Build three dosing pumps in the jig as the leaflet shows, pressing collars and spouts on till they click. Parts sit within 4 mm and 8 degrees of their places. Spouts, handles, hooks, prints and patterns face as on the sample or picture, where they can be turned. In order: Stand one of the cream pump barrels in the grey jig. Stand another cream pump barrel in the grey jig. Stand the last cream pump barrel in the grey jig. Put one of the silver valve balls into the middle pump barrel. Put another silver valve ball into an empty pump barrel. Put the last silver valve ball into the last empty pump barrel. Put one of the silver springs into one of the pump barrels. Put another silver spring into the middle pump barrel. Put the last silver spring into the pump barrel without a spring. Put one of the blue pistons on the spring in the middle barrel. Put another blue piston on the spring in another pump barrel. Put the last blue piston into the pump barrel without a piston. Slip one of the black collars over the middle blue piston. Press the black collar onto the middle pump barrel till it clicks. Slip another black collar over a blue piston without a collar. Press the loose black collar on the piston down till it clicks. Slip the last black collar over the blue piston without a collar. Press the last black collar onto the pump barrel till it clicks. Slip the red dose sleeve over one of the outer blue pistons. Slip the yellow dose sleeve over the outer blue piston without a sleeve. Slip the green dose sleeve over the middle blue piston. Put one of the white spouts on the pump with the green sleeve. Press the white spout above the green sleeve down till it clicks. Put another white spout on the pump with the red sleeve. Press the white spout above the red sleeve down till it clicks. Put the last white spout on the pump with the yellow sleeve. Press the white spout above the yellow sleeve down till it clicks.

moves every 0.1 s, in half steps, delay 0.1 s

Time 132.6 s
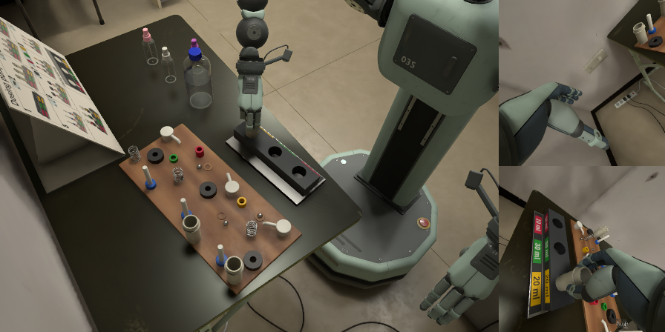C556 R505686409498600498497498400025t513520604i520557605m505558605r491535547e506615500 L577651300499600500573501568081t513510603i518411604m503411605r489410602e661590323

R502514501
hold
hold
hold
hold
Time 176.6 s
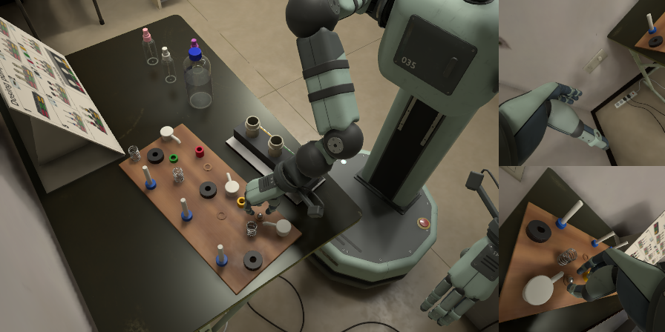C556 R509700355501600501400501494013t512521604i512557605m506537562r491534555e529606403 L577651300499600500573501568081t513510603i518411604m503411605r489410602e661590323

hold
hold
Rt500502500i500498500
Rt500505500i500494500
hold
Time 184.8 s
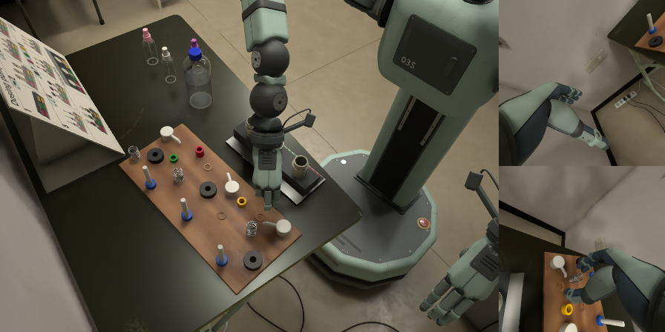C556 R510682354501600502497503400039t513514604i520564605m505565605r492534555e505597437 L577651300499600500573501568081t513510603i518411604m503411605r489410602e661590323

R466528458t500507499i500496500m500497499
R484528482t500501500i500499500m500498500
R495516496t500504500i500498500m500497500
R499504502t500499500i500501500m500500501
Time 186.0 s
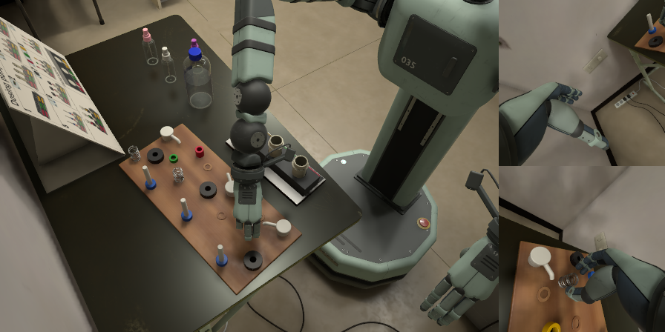C556 R504695346500600502497502400034t512516604i520563605m505563606r492534555e505606429 L577651300499600500573501568081t513510603i518411604m503411605r489410602e661590323

hold
R502498501
hold
Rt500501500i500499500m500497499
Rt500505500i500496500m500494499
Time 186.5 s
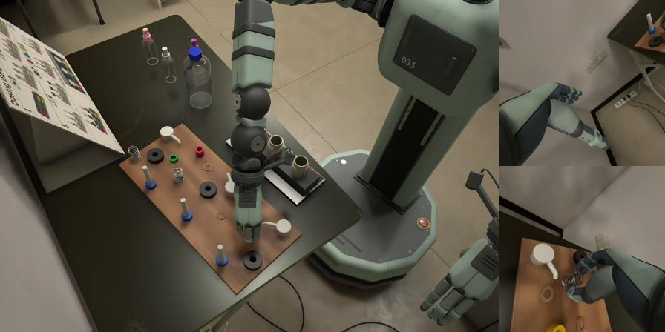C556 R504696346500600501497501400033t512516604i520563605m505562606r492534555e505607429 L577651300499600500573501568081t513510603i518411604m503411605r489410602e661590323

Rt500508500i500492500m500491499
Rt500510500i500490500m500493500
Rt500503500i500496500
Rt500498500i500496500m500501500
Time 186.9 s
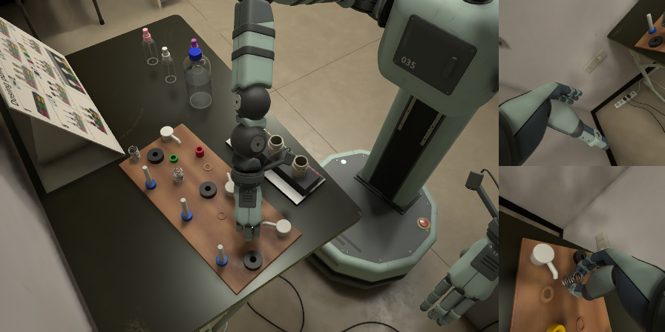C556 R504696346500600501497501400019t513523605i520554605m505555605r492534555e505607429 L577651300499600500573501568081t513510603i518411604m503411605r489410602e661590323

Rt500502499i500499499m500499499
Rt501506498m500498499r500500498
R500496503t501506499
R500484503t500504500i500499500r500500497
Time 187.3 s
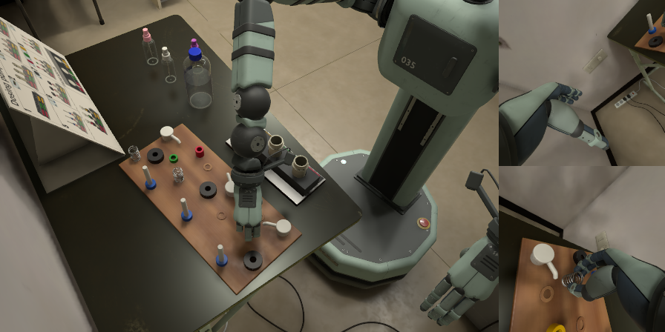C556 R504696346500600502497502400018t513524604i520555605m505555605r492534554e505607429 L577651300499600500573501568081t513510603i518411604m503411605r489410602e661590323

R502466504t500502500
R510450516r500501498e498474522
R522440530t500503499i499498500
R539446551
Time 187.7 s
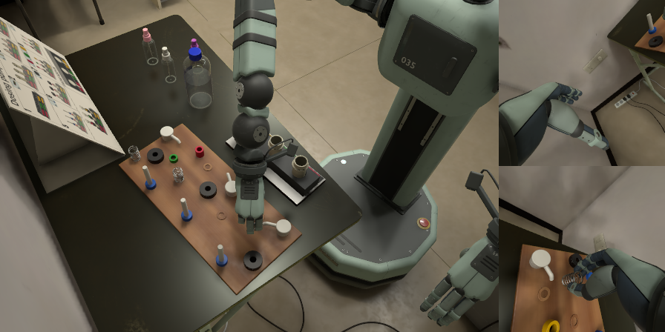C556 R506687348500600501497501400018t513523604i520554605m505555605r491535551e505601434 L577651300499600500573501568081t513510603i518411604m503411605r489410602e661590323

R552454566
R558462576t500504499m500497499
R558464576t500505499i500498499r500500499
R558464576500500500500
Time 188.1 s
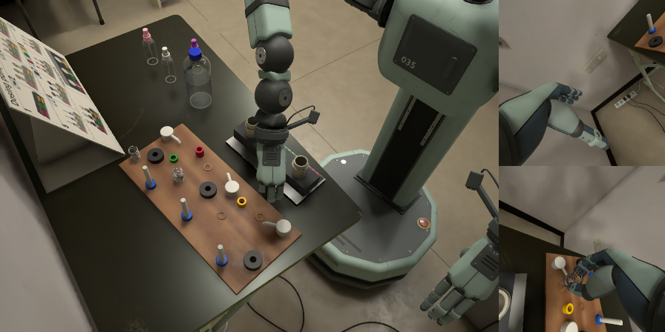C556 R518678363500600501497501400018t513524604i520554605m505554605r491535551e506591446 L577651300499600500573501568081t513510603i518411604m503411605r489410602e661590323

R558464576r500500499
R554468570i500498500e508476552
R549474561e507482543
R532494540
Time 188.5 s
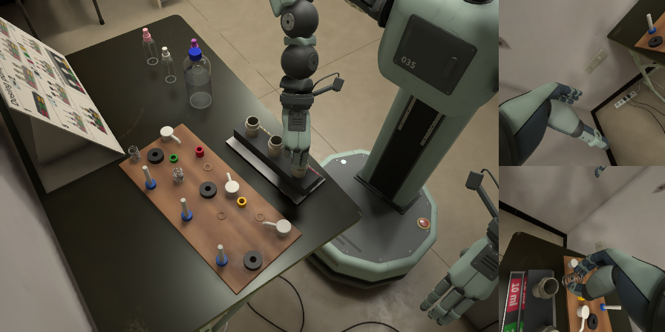C556 R530671377499600501497501400018t513524604i520554605m505554605r491535550e508585457 L577651300499600500573501568081t513510603i518411604m503411605r489410602e661590323

R516512522
R505514509
hold
hold
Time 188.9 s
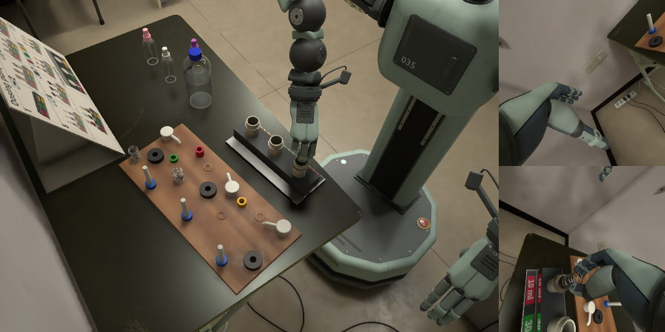C556 R532673380500600501497501400018t513524604i520554605m505554605r491535550e508586458 L577651300499600500573501568081t513510603i518411604m503411605r489410602e661590323

hold
R499506502498500499500
R496514502
R498516503498500499500
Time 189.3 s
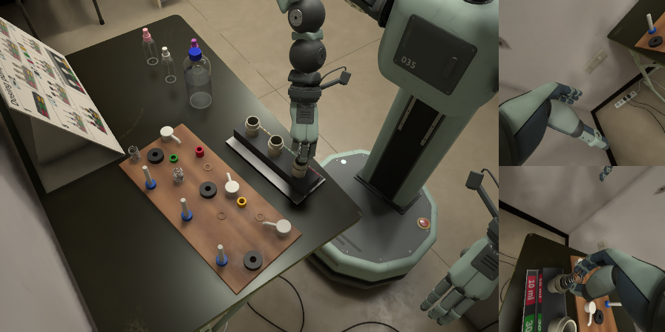C556 R532675380500600501497501400018t513524604i520554605m505554605r491535550e507587457 L577651300499600500573501568081t513510603i518411604m503411605r489410602e661590323

R500514503
R500516503
R500516503
R502512501
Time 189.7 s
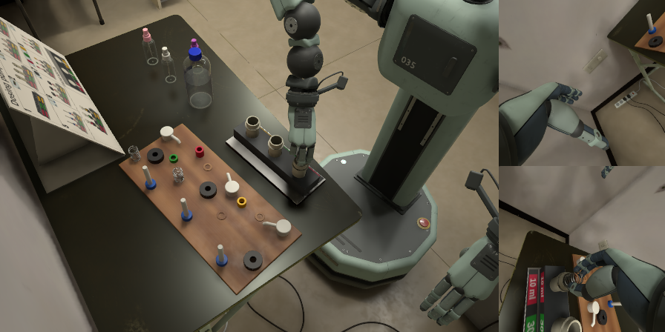C556 R531678380500600501497501400018t513524604i520554605m505554605r491535550e505589456 L577651300499600500573501568081t513510603i518411604m503411605r489410602e661590323

hold
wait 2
Rt500502500i500499500m500499500
R500498503t499500500i500499500m500499500
Rt500499500i500501500m500501500
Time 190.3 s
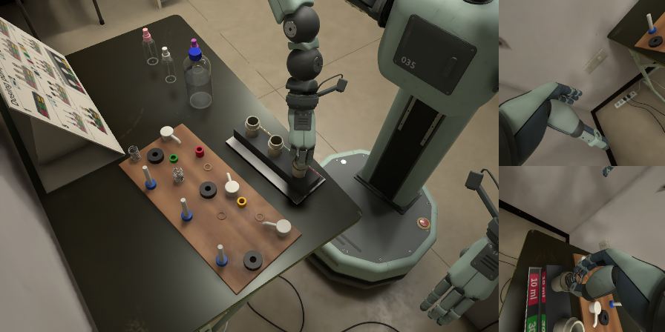C556 R532679380500600501497501400018t513523604i520554606m505554605r491535550e505589456 L577651300499600500573501568081t513510603i518411604m503411605r489410602e661590323

hold
Rt500499500i500502500m500502500
Rt500499500i500502500
Rt500495500i500505500m500505500
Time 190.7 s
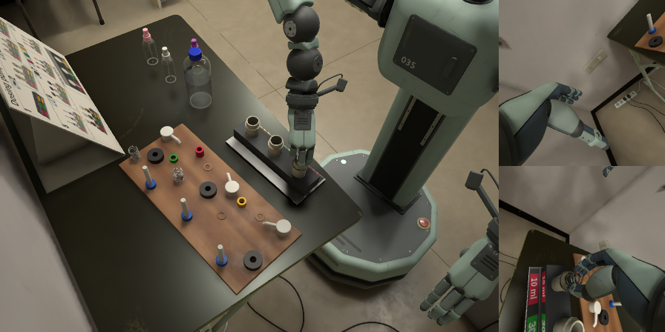C556 R531679380500600501497501400021t512522604i520556606m505556605r492535550e505589456 L577651300499600500573501568081t513510603i518411604m503411605r489410602e661590323

Rt500495500i500507500m500506500r500499503
Rr500499504
Rt500498500r500499504
hold
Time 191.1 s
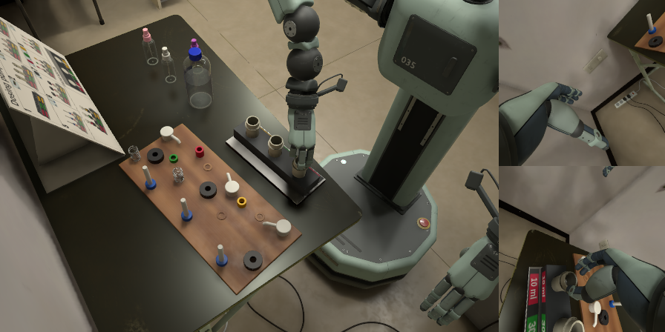C556 R531679380500600500497501400032t512517604i520562606m506562605r492534553e505589456 L577651300499600500573501568081t513510603i518411604m503411605r489410602e661590323

Rr500500502
R496494502
R489484501
R466486501
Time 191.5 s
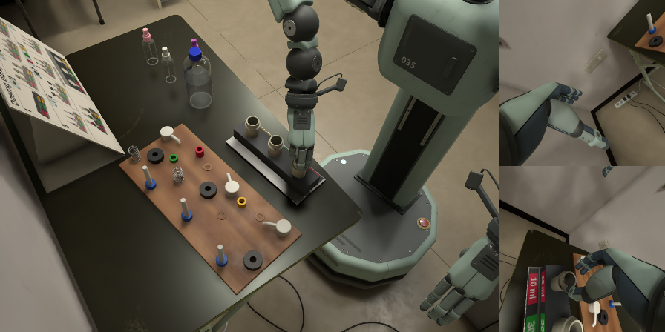C556 R530677380500600500497500400033t512517604i520563606m506562605r492534555e505589457 L577651300499600500573501568081t513510603i518411604m503411605r489410602e661590323

R433498501
R408508501
R396512503
R393512500
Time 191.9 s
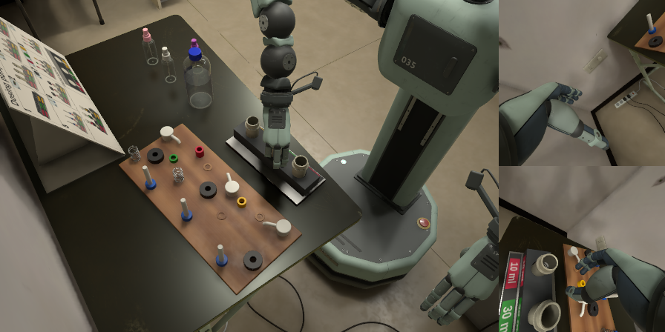C556 R513678380501600500497500400033t512517604i520563606m506562605r492534556e503594465 L577651300499600500573501568081t513510603i518411604m503411605r489410602e661590323

R393512500
R396512500
R393512500
R393512500
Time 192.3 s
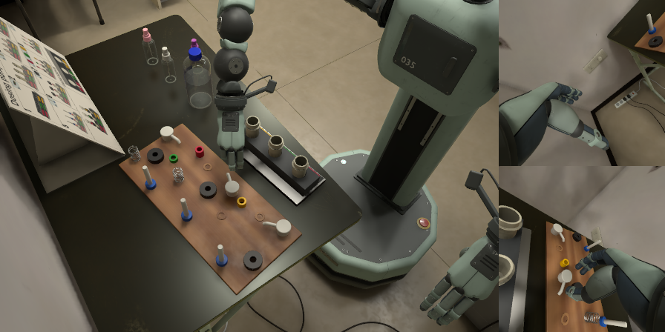C556 R490681380501600500497500400033t512517604i520563606m506562605r492534556e500599466 L577651300499600500573501568081t513510603i518411604m503411605r489410602e661590323

R393512500502500501500
R398512501
R403512500
R425516502
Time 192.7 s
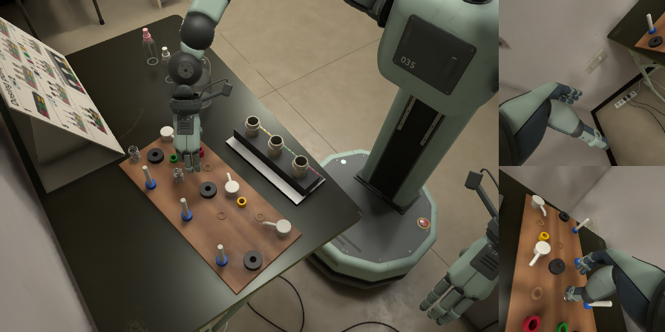C556 R467684381501600501498501400033t512517604i520563606m506562605r492534556e498603460 L577651300499600500573501568081t513510603i518411604m503411605r489410602e661590323

R457524499
R482522501
hold
R502500501
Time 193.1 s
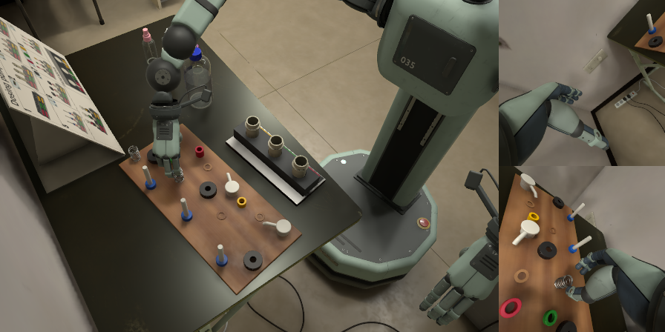C556 R461688381500600501498501400033t512517604i520563606m506562605r492534556e497607457 L577651300499600500573501568081t513510603i518411604m503411605r489410602e661590323

hold
hold
R501516498
R501532498499502502500e493526492
R500536500e493528492
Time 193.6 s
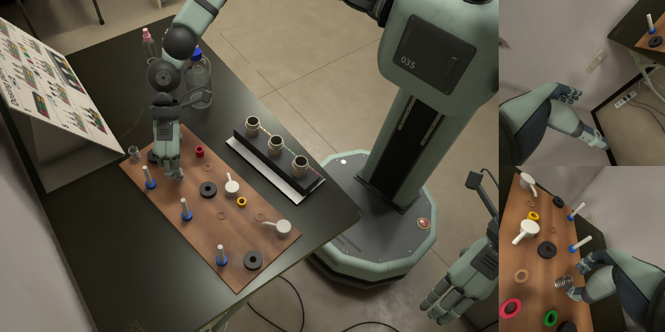C556 R461691380500600501497501400033t512517604i520563606m506562605r492534556e497609456 L577651300499600500573501568081t513510603i518411604m503411605r489410602e661590323

R499530502e495524491
R502516501e497514490
Re499504494
hold
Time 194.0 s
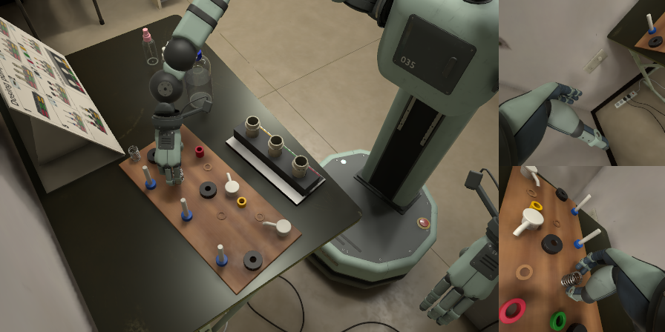C556 R461696380500600501497501400033t512517604i520563606m506562605r492534556e496612456 L577651300499600500573501568081t513510603i518411604m503411605r489410602e661590323

R502498501
Rt501502500i500497500m500498500
Rt500505500i500494500m500495500
Rt500508500i500491500m500492500
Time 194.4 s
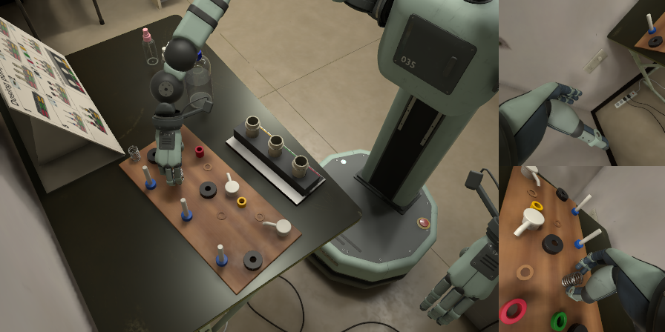C556 R461696380500600501497501400031t512518604i520561606m506561605r492534556e496612455 L577651300499600500573501568081t513510603i518411604m503411605r489410602e661590323

Rt500509500i500494500m500495500
Rt500504500i500494500m500495500
Rt500499500i500497500
Rt501503499i499496499m500497499r500500499
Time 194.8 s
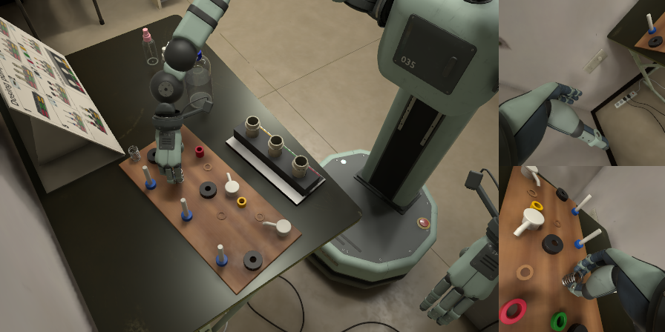C556 R461696380500600501497501400019t512524605i521555606m506556605r492534556e496612455 L577651300499600500573501568081t513510603i518411604m503411605r489410602e661590323

Rt501506498r500500497
R502496501t501509498i499497499m500498499
R508484503t501508498
R521468506t501507499m500497499r500500498
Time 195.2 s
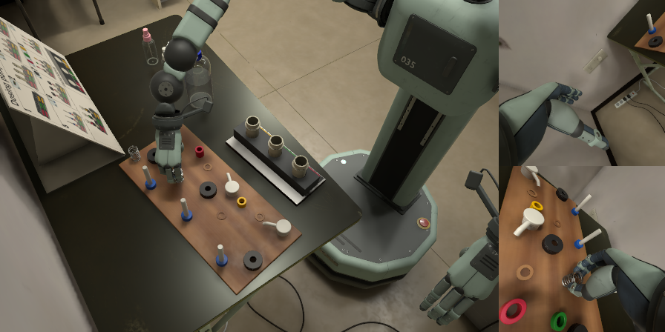C556 R461696380500600501497501400017t513524604i520554606m506554605r492534553e496611456 L577651300499600500573501568081t513510603i518411604m503411605r489410602e661590323

R550460514t500506499i500496499r500500498
R580460522
R597458528502498501500e511466557
R605456529r500501499
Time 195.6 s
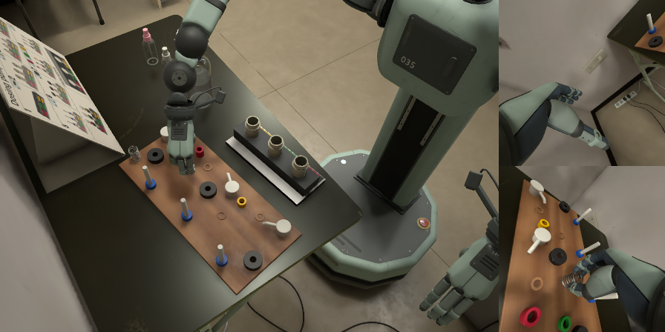C556 R473688383499600501497501400017t512524605i521553606m506554605r492534551e498603466 L577651300499600500573501568081t513510603i518411604m503411605r489410602e661590323

R605456529
R605458529
R605458529
R603458527
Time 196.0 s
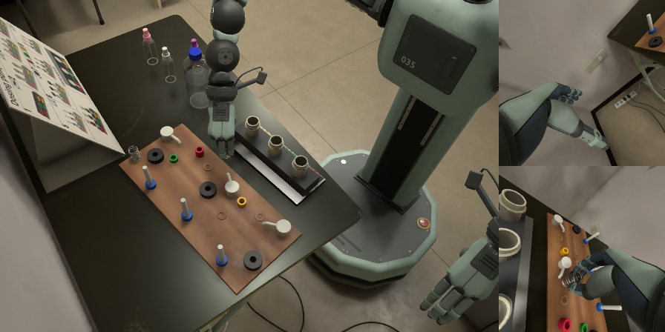C556 R495679388499600501497501400017t512524605i521553606m506554605r492535550e502597476 L577651300499600500573501568081t513510603i518411604m503411605r489410602e661590323

R599460527498498499500
R590466525
R564488519
R537510511
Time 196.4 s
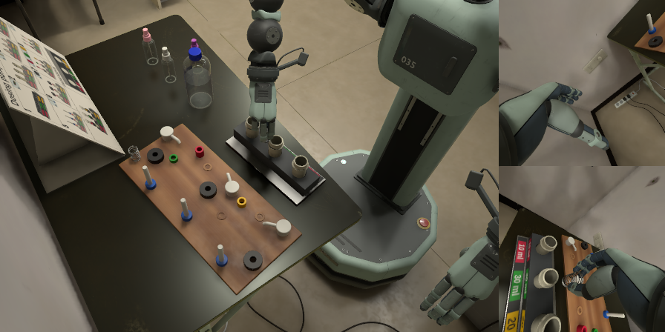C556 R513671393499600500498500400017t512524605i521553606m506554605r492535550e506593481 L577651300499600500573501568081t513510603i518411604m503411605r489410602e661590323

R516514505t502506498
hold
hold
hold
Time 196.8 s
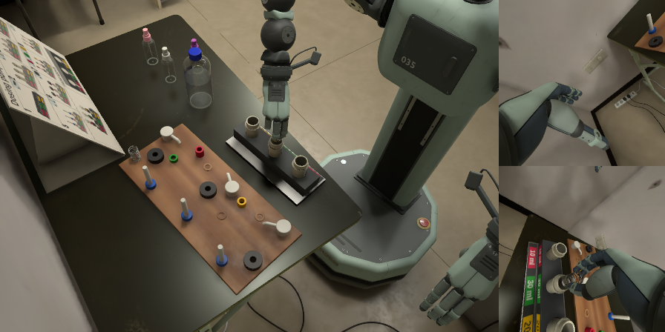C556 R518673394499600501498501400017t513524604i521553606m506554605r492535550e506593480 L577651300499600500573501568081t513510603i518411604m503411605r489410602e661590323

R500506503
R499514504498500499500
R499516504
R499514502
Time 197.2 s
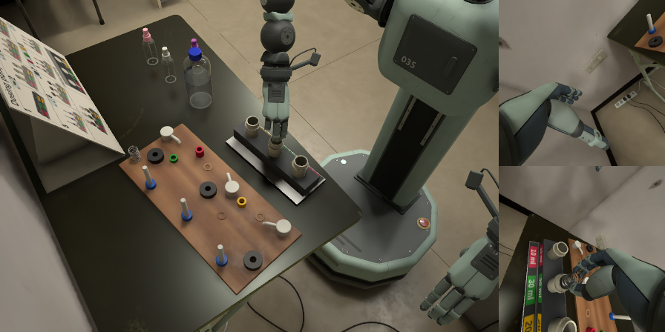C556 R518675394500600500498500400017t513524604i521553606m506554605r492535550e505595480 L577651300499600500573501568081t513510603i518411604m503411605r489410602e661590323

R502516501
R502516501
R502512501
hold
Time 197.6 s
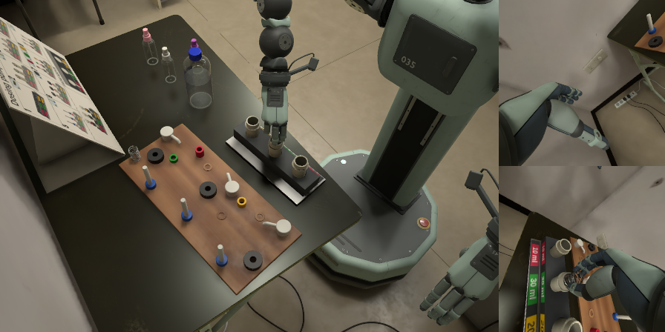C556 R518679394500600500498500400017t513524604i521553606m506554605r492535550e504596479 L577651300499600500573501568081t513510603i518411604m503411605r489410602e661590323

hold
hold
Rt500503500i499498500m500499500
Rt499500500i500499500m500499500
Rt500499500i500501500m500501500
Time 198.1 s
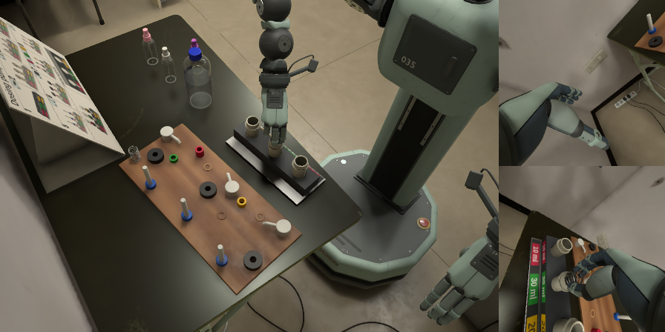C556 R518679394500600500498500400018t513523604i521554606m506554605r492535550e504596479 L577651300499600500573501568081t513510603i518411604m503411605r489410602e661590323

hold
Rt501499500i500502500m500502500
hold
Rt500495500i500505500m500505500
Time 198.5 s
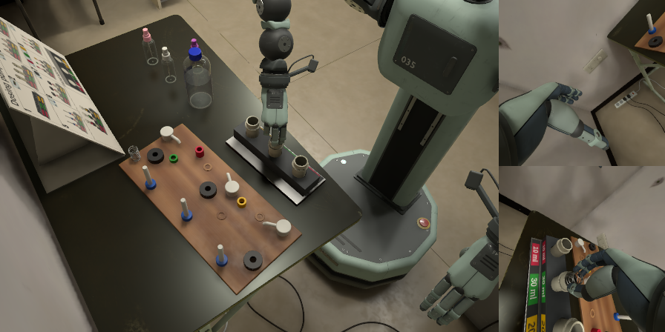C556 R518679394500600500498500400021t513522604i521555606m506556605r492535550e504596479 L577651300499600500573501568081t513510603i518411604m503411605r489410602e661590323

Rt500494500i500508500m500506500r500499503
Rt500496500r500499504
Rt500498500i499504499
Rr500500503
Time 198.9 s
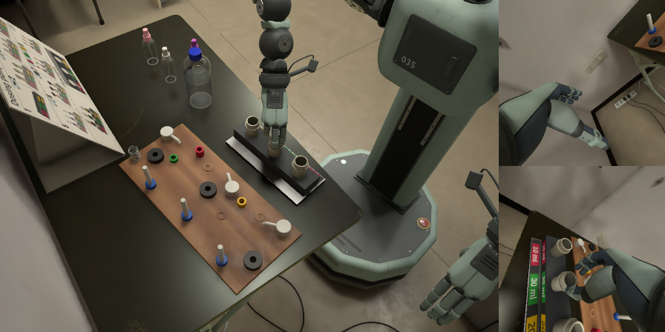C556 R518679394500600500498500400032t513517604i521562606m506562605r492534553e504596479 L577651300499600500573501568081t513510603i518411604m503411605r489410602e661590323

Ri499500500
R496494502e498506506
R488484503
R463484502500502500500
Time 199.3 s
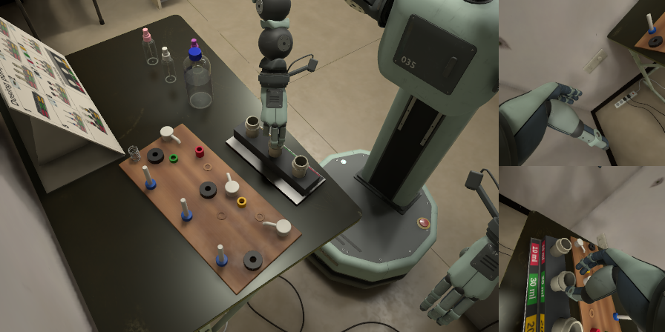C556 R517678394500600500498500400033t513516604i520563606m506562605r492534555e504597480 L577651300499600500573501568081t513510603i518411604m503411605r489410602e661590323

R430496501500504500500
R405508502500506500500
R393510500500508500500
R388510501500508500500
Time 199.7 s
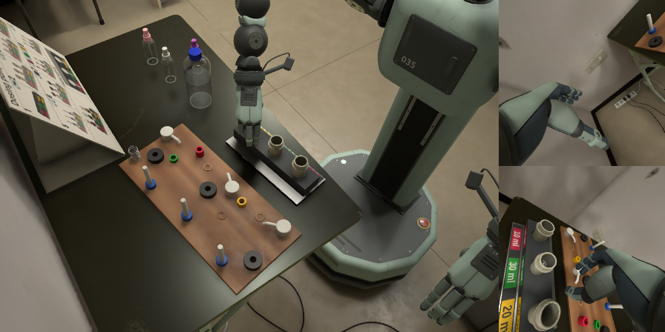C556 R498678395500600500494500400033t513516604i520563606m506562605r492534555e503600483 L577651300499600500573501568081t513510603i518411604m503411605r489410602e661590323

R391510503502506501500
R390510500502506501500
R390510500500506500500
R390510500500506500500
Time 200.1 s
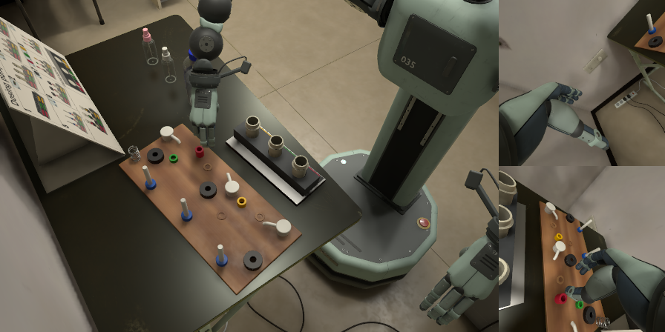C556 R474681395501600501489501401033t513516604i520563606m506562605r492534555e501602478 L577651300499600500573501568081t513510603i518411604m503411605r489410602e661590323

R389510502502508501500
R389510502502508501500
R389510502499508502500
R393508500499506502500
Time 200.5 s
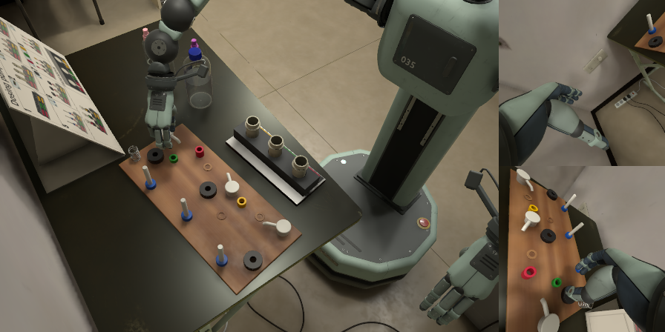C556 R454683396501600502485502401033t513516604i520563606m506562605r492534555e499604470 L577651300499600500573501568081t513510603i518411604m503411605r489410602e661590323

R398510501502506501500
R418514501502506501500
R453522501499506502500
R480520502
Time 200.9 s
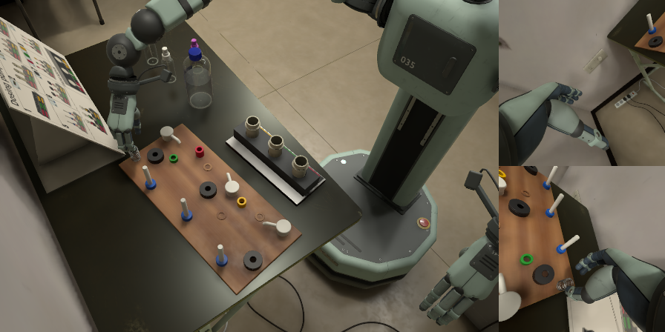C556 R434687396501600502481502402033t513516604i520563606m506562605r492534555e495616455 L577651300499600500573501568081t513510603i518411604m503411605r489410602e661590323

R495510503
hold
hold
hold
R501514498500500503500
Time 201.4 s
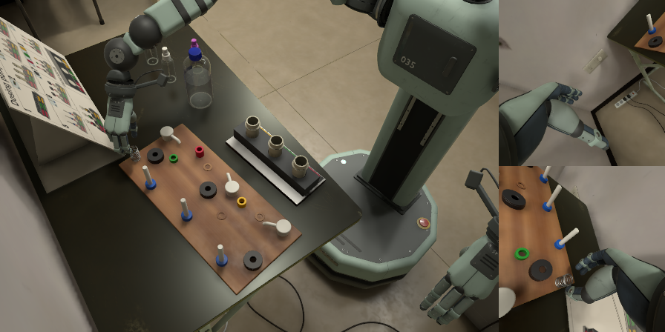C556 R433689396500600501480501402033t513516604i520563606m506562605r492534555e495618454 L577651300499600500573501568081t513510603i518411604m503411605r489410602e661590323

R501530496
R502534497
R503528500
R503514502
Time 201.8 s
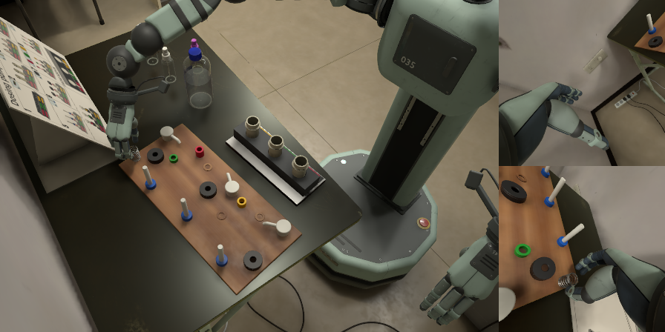C556 R433695395499600502481502402033t513516604i520563606m506562605r492534555e495622453 L577651300499600500573501568081t513510603i518411604m503411605r489410602e661590323

hold
hold
R502498501
hold
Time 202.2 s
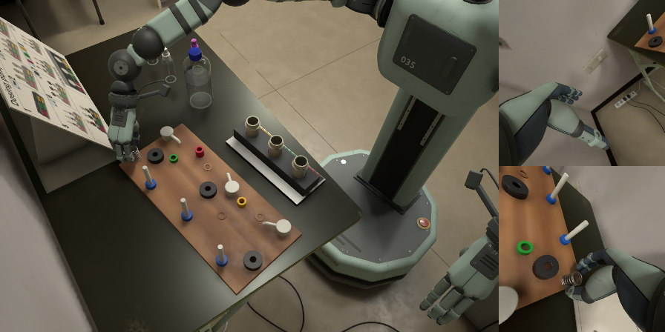C556 R433696395499600502480501402033t513516604i520563606m506562605r492534555e495622453 L577651300499600500573501568081t513510603i518411604m503411605r489410602e661590323

hold
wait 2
R504498501
hold
R504498501
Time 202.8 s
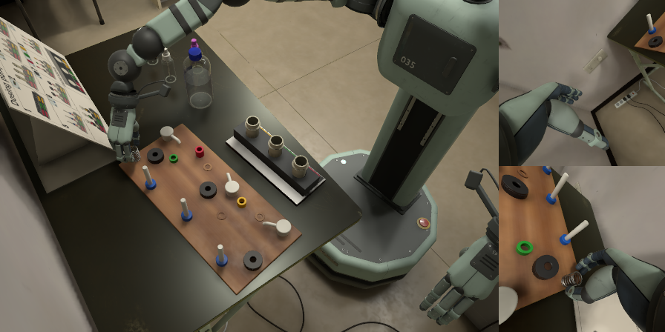C556 R433696395499600502481501402033t513516604i520563606m506562605r492534555e495622453 L577651300499600500573501568081t513510603i518411604m503411605r489410602e661590323

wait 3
Rt500503500i500496500m500496500
Rt500507500i500492500m500493500
Rt500510500i500489500m500490500
Rt500507500i500494500m500494500
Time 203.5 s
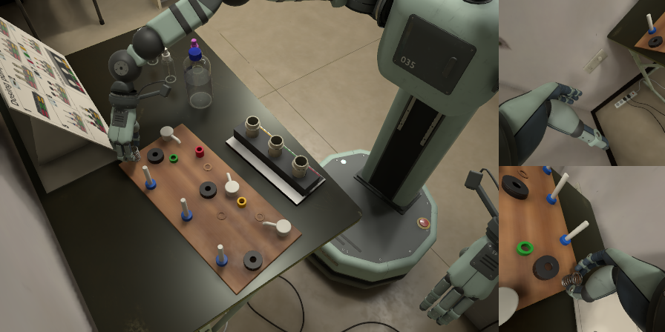C556 R433696395499600502480501402021t513522604i520556606m506556606r492534555e495622453 L577651300499600500573501568081t513510603i518411604m503411605r489410602e661590323

Rt500501500i500495500m499495500
Rt500503499i500498499m499498499r500500499
Rt500506498i500497498r500500498
Rt501509498i500496499m500497498r500500497
